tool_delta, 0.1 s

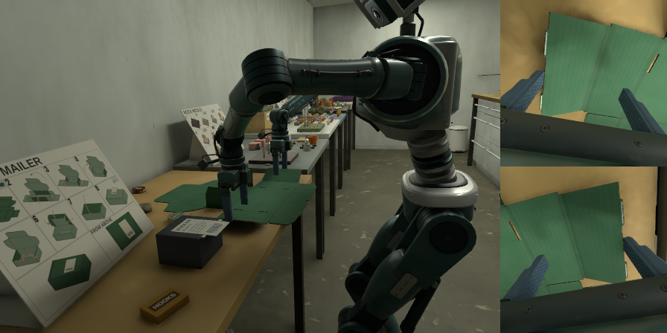R 102 342 1332, -2 100 -5, 36 5 93, 106. L -57 342 914, 2 100 4, 35 -5 93, 106. Base. Camera 393, -1 24 97, 100 6 0

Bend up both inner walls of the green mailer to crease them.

R499470475504500499498 L501529475496500500498 B500500500
